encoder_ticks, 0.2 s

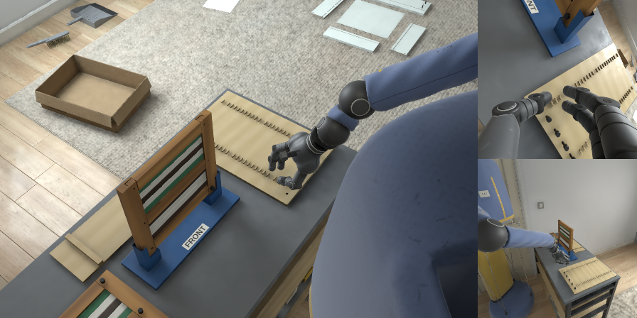R joints 75 17 -117 100 -30 -27 140, 669 161 101, 24 42 -87, 90 24 37, 18, tips 0 -21 177, 15 19 178, -15 19 178. Torso joints 920. Base. Camera -196 296 1189, 65 -1 -76, -5 -100 -2
2902,2247,716,3187,1703,1737,3640,18,0,-21,177,15,19,178,-15,19,178,920,0,0,2048

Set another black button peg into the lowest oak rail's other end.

2944,2205,705,3152,1587,1805,3680,18,0,-21,177,15,19,178,-15,19,178,920,0,0,2048
